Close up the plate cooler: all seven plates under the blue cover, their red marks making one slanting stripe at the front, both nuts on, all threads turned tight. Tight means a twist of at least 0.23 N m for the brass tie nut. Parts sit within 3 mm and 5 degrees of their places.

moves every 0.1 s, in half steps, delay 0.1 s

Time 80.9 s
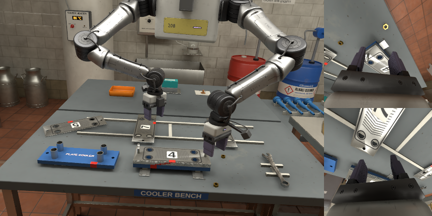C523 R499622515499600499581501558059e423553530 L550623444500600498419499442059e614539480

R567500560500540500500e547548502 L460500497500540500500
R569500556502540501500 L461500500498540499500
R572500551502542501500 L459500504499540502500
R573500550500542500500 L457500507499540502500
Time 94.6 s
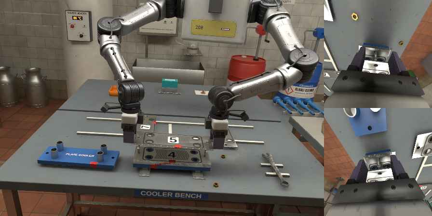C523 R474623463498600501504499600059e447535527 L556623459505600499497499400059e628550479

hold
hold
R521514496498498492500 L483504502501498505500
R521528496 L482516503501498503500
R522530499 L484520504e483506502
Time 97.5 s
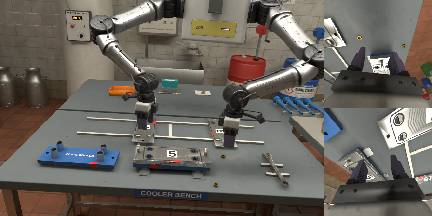C523 R491623495501600499539501592059e435536541 L570622461503600499461500408059e643544479

R572502595502534501500 L525500508502532501500
R574500592500532500500 L521500508500532500500
R577500591500532500500 L517500510499534502500
R578500589500534500500e526548503 L515500514501534503500
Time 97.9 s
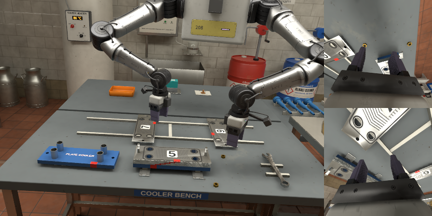C523 R506623515500600499560501580059e437545544 L575622463502600498440500420059e647543480

R580500589501534498500e534554501 L515500514502532501500
R582500585501532498500e541562501 L513500514500532500500
R583502583502532501500e552574502 L508502518500532500500
R586500583502534501500e561576503 L508502521500532500500
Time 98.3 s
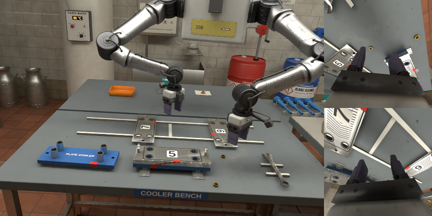C523 R522623533500600499577500564059e446558544 L578622465501600498423500436059e650541480

R588500579500534500500e570578506 L507500523502532501500
R589500578500534500500e577578510 L504500525502534501500
R593500575500534500500 L502502529502534501500
R594502573500532500500 L501502531500532500500
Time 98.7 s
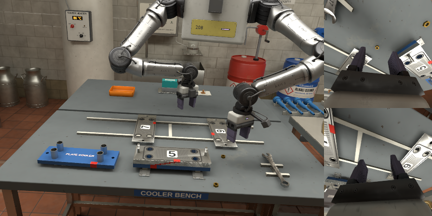C523 R541623549500600499590500544059e462574546 L579622471500600499410500456059e652540480

R596506570500532500500 L501506533500532500500
R597508568501534498500e603568537 L499510537500534500500
R597514564501534498500 L497516540502534501500
R596522561500534500500 L498522543503534499500
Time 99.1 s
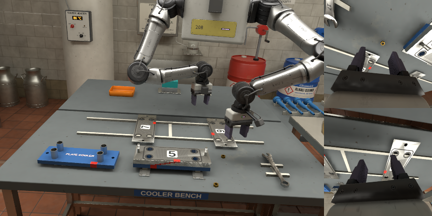C523 R560624564500600499598500521059e483589554 L579624478500600499402500479059e652541480

R594536557502532501500 L497538545503532499500
R586550550500528500500 L496552542500528500500
R558560532500518500500e550520536 L496562530500518500500
R528562516501510498500e521508519 L498562515500510500500
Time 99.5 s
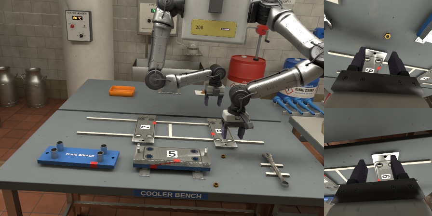C523 R579632575499600500600501499059e500596565 L578633486500600500400500500059e648546482

R506544501 L498544503
R500522500 L500520500
R502506501 L502506501
hold
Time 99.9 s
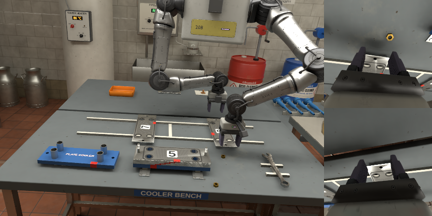C523 R581640576500600500600500497059e500596567 L578640487500600500400500503059e647550483

hold
hold
hold
R500518493 L502516501
R499536490 L501534503
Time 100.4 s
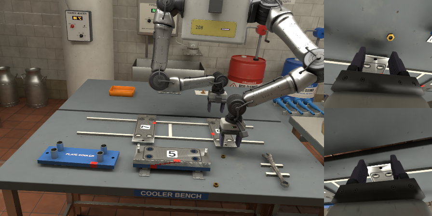C523 R581640576500600500600500497059e500596567 L578640488500600500400500502059e647550483

R498544492 L502544504
R500538496 L500538504
R500524488 L502524508
R499508481 L500508516
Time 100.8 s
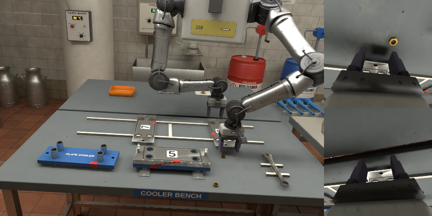C523 R581649574500600500600500497059e500597567 L579648488500600500400500502059e645555485

R499500478 L500500521
R500496479e501494482 L500494521e501498498
R501478482497500501500 L501478519e506488494
R499452481 L499454518e513476489
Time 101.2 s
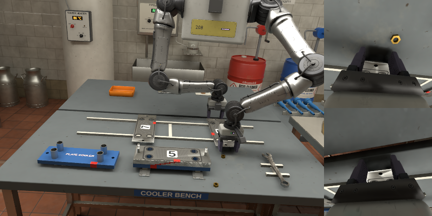C523 R581649572500600502600500497059e500596565 L579648490500600498400500503059e645554485

R498420480 L500424516
R491402476496496500500 L500406512504496500500
R466408455496486500500e473480452 L502412492504486500500
R439430434496476500500e443466434 L503434474506474501500
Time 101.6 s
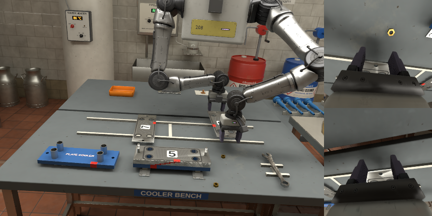C523 R580632571500600502600500499059e498595561 L579632489501600497400501501059e650545481

R416454418496468500500e420454428 L502458462506466501500
R411470411496464500500e408446432 L502474462506464501500
R412482409494464499500e405440437 L502486464505464503500
R415486404494464499500e406434443 L501490466505464503500
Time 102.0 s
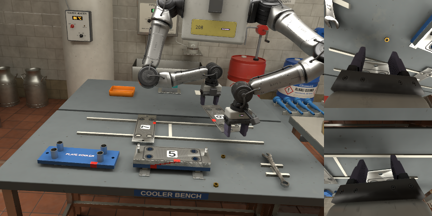C523 R563624558499600502598500522059e480585549 L581624478501600497402500479059e653540481

R418490403495466497500e411428450 L498494468505464503500
R420492400495466497500 L494496471507464504500
R422494399494466499500 L492500474507464504500
R423496397494466499500 L490500478505464503500
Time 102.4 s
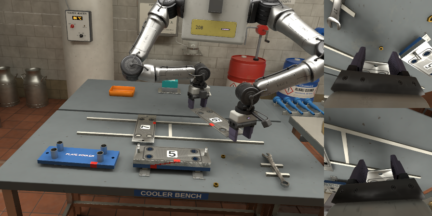C523 R545623542499600502589500545060e462571541 L582623468501600498411500455059e654540481

R427496395495466497500 L486500480505464503500
R430494394495466497500 L483500481505464503500
R434494394495466497500e458432478 L482500483505466503500
R438494392495466497500e466436478 L481498484505466503500
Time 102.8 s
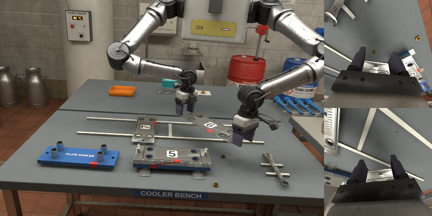C523 R529623523498600502576500565060e450557538 L582623461501600498424500435059e652541481

R441494391493466496500e474444480 L476498486505466503500
R443492392493466496500e482450480 L473498487504466505500
R447494393495468497500 L469500489504466505500
R451494390495466497500 L468498488504466505500
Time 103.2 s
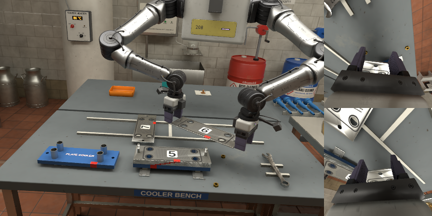C523 R514623504498600502558499582060e446546534 L581623456501600498442499419059e650542480

R454494388496466495500 L465496489502466504500
R457494391496468495500 L462496489502466504500
R467494402496472495500 L461496491504470505500
R479494421496476495500 L466496494503476506500
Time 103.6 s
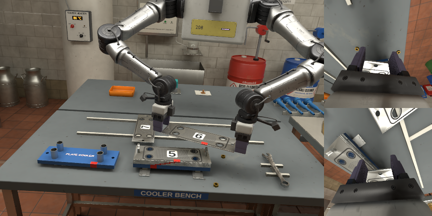C523 R501623483498600502538499593059e447541530 L577623452502600499462500407059e645544480

R497494450496486495500 L472496500501486505500
L478496506502494504500
R517498494
R518498497496500495500
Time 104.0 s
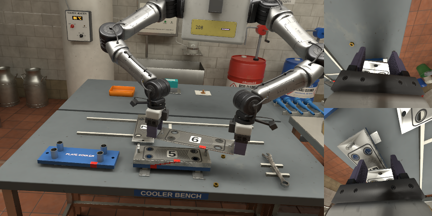C523 R497623475498600501530499596059e448541528 L576623451503600499471500404059e644545480

L481496505
hold
B501494504
B504483512
B507469522
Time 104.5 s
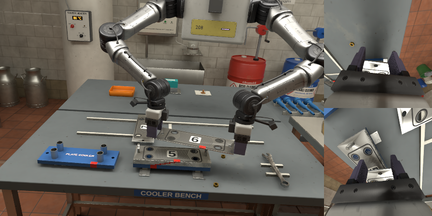C523 R497623475498600501529500596059e446541527 L576623451503600499471500404059e643545481

B509457531
B510446538
B510439543
B509436545
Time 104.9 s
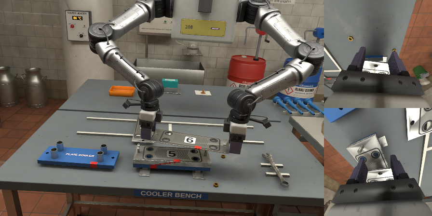C523 R489623469498600501520500598059e432541516 L569623453503600499480500402059e632545490

B507437544
B504441542
B502448536
B501459529
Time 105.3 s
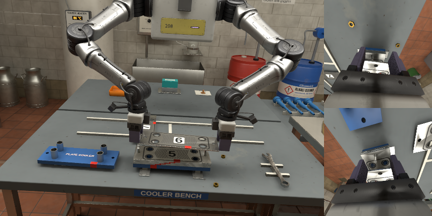C523 R478623464498600500508500600059e417541503 L559623457502600500492500400059e618545502

R522496499 B500472519
B499487510
hold
hold
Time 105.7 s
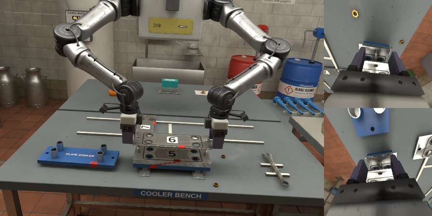C523 R473623462498600500503500600059e412541500 L555623460502600500497500400059e614545506

hold
hold
hold
hold
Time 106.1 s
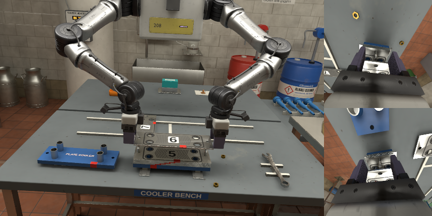C523 R474623462498600500503500600059e413541500 L556623460503600500497500400059e614545506

hold
hold
R520512502 L480512502
R518526501 L478526501
R519528504 L480528502
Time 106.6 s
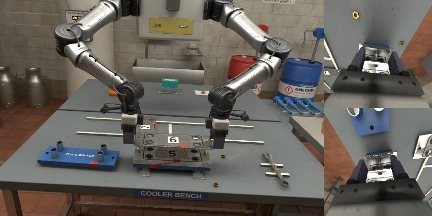C523 R474624462498600500503500600059e413542500 L556625459503600500497500400059e613546506

R519520504 L478520501
R521516500 L479516500
R520516502 L481514501
R520510502 L480508502
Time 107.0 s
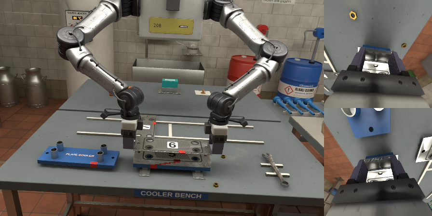C523 R474629462498600500503500600059e415545501 L556630460503600500497500400059e612548507

hold
hold
hold
R520518502 L481518501
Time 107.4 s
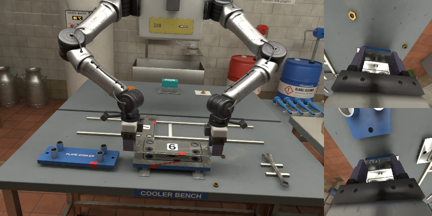C523 R474630462498600500503500600059e415545501 L556631460503600500497500400059e611549507

R518538501 L481536501
R514536504 L485536503
R507520504 L492518502
R497500501 L503498499
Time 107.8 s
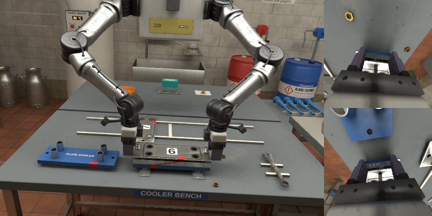C523 R474637462498600500503500600059e417549502 L556637460502600500497500400059e609552507

R488484500 L512482500
R486452501498496499500 L513452510501496503500
R487428502500492500500e465454496 L502428524499492502500
R487434502500482500500 L488434556500480500500
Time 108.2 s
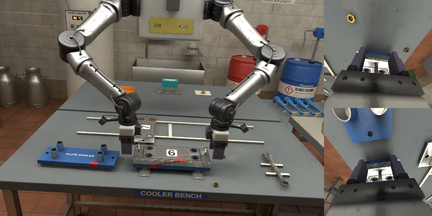C523 R472630463500600499501501600059e411543502 L557631461500600500499500400059e615548509

R482460503500472500500 L479460587500472500500e540488519
R481482509502466501500 L473482609502466501500
R485492510502466501500 L470492610502466501500
R490496506500466500500 L465498607502464501500
